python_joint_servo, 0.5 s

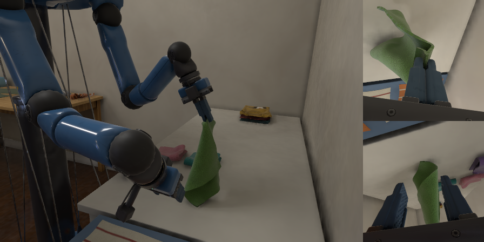R joints 16 37 57 43 -107 -98, 613 -215 956, -6 69 -72, -100 -3 5, 50. L joints -21 25 106 -12 -105 -69, 602 63 1067, 46 4 -89, 88 9 46, 5. Torso joints 736. Base. Camera 866 -692 1287, -41 87 -28, 90 43 2
right.servo_j([0.275, 0.642, 1.001, 0.747, -1.867, -1.708])
right.gripper.move(0.050)
left.servo_j([-0.365, 0.428, 1.857, -0.207, -1.837, -1.206])
left.gripper.move(0.005)
torso.move(0.736)
base.move(0.000, 0.000, 0.000)

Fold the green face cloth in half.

right.servo_j([0.276, 0.666, 0.886, 0.879, -1.835, -1.760])
left.servo_j([-0.362, 0.451, 2.013, -0.269, -1.854, -1.286])
left.gripper.move(0.000)
